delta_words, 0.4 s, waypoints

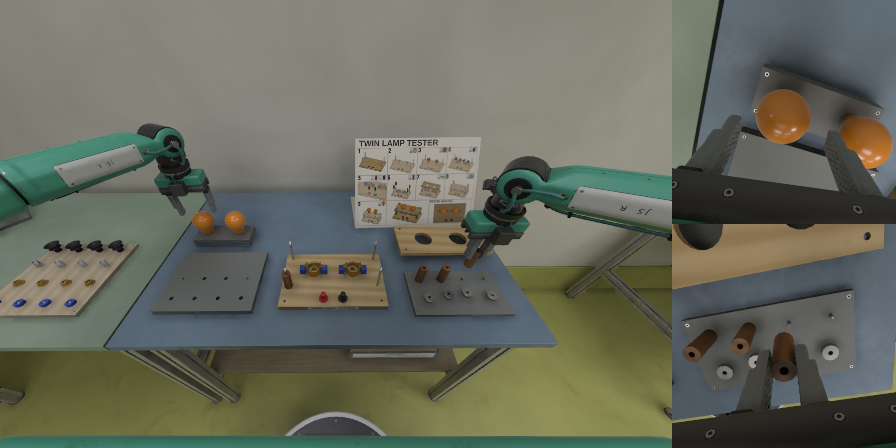R 345 427 362, 0 100 0, 100 0 0, 21. L -418 422 530, 0 100 0, 99 0 17, 79. Base. Head 0 42. Camera 552, 0 67 74, 100 0 0

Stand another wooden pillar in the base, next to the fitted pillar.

R left 87 up 45 away 12 tipaway 0 close 8 L left 1 down 1 B500500500 E499500
